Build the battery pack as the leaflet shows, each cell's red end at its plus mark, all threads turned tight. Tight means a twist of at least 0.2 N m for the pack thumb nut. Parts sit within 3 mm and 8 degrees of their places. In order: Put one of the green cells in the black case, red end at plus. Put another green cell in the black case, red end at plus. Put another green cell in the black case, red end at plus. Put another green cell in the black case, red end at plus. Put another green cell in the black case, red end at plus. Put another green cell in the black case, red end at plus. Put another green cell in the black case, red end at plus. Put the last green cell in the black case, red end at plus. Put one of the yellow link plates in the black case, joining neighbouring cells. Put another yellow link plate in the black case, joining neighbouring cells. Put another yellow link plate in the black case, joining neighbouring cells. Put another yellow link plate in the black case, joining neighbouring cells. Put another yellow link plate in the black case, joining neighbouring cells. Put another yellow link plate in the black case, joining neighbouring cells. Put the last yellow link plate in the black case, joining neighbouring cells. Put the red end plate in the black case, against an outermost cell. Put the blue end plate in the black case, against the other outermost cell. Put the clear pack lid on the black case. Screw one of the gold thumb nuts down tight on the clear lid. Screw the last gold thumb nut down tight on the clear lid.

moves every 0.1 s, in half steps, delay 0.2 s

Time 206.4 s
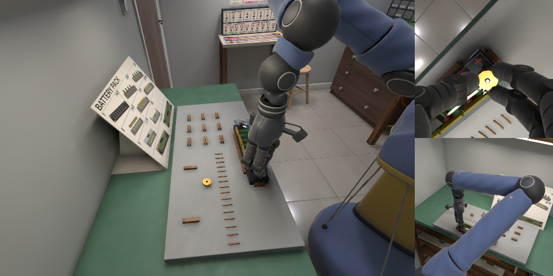C540 R533606345500600500426500432012t500483676i515519678m485518678e549494450

R504496500500522500500t500501500i500499500m500499500
R504496500500512500500t500499500i500501500m500501500
R502498500t500498500i500502500m500502500
Rt500496500i500503500m500503500
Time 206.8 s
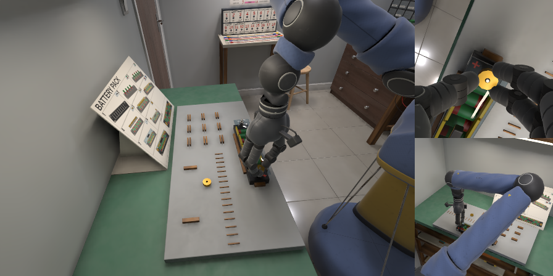C540 R534605345501600500410501456014t500482677i515520678m485519678e551490449

Rt500494500i500505500m500505500
Rt500494500i500505500
Rm500502500
R502496498500488502500i500500499
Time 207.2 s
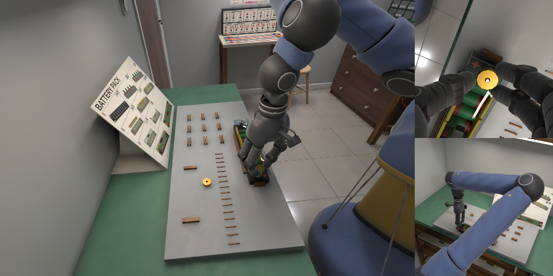C540 R534606345501600500410501456024t500477677i515524678m485523678e551491449

R502494500500454502500i500498500
R502494502500422500500
R500496502502408500500e504498502
R498496500502406500500
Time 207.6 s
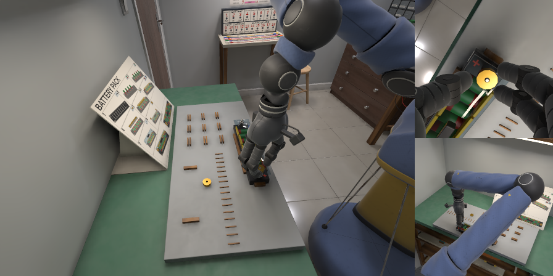C540 R533605346500600500428500430026t500475677i515524678m485524678e552489449

R498498500500406500500
R498496500500406500500
R500496500500406500500e502496500
R500496498502406500500
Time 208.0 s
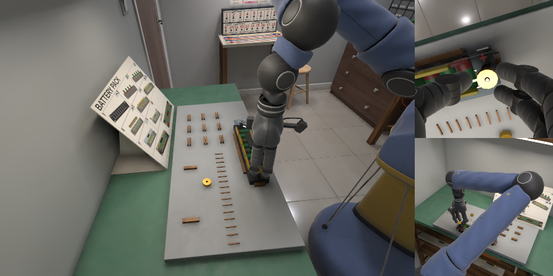C540 R533605346500600500482500402026t500475677i515523678m485524678e553488448

R500500496502406500500e499496494
R500498496500406500500
R500498496500404500500
R500496496500402500500e505492494
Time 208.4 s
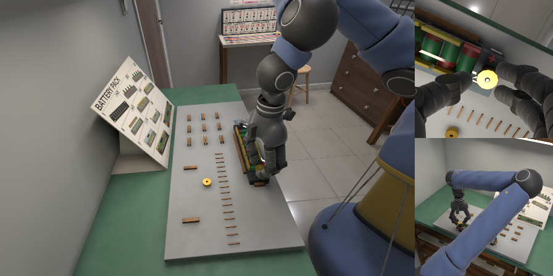C540 R532605345500600500550500414026t500475677i515523678m485524678e554485447

R502496496500402500500
R502496496500404500500
R502496496500404502500e503492494
R504498496500402502500
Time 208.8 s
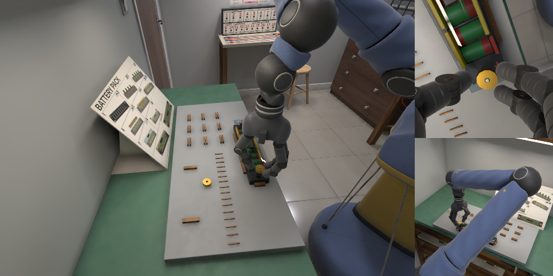C540 R532605345501600500595499469026t500475677i515523678m485524678e555483445

R504498496500402500500
R504496496502402500500e505492492
R504496496502402500500
R506498499500402500500
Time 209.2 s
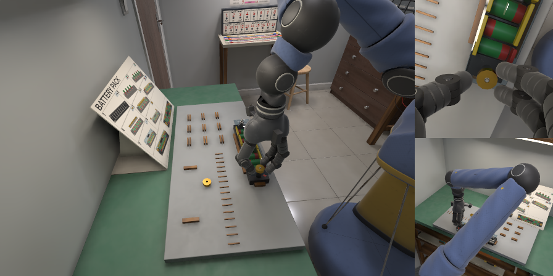C540 R532605344500600500591500541026t500475677i515523678m485524678e557479443

R506496499500404500500
R506496499500404500500e504492498
R506498499500402500500
R506498501500402500500
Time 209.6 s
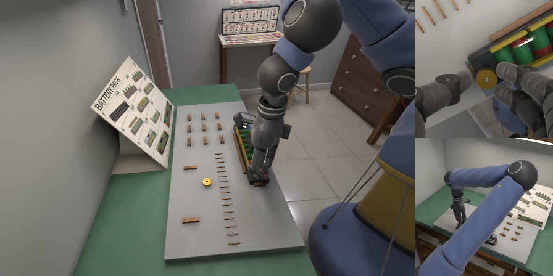C540 R533605344500600500532500595026t500475677i515523678m485524678e559475441

R506496501500402500500e508492499
R506496503500402500500
R506498503500402500500
R506498503500402500500e506492499
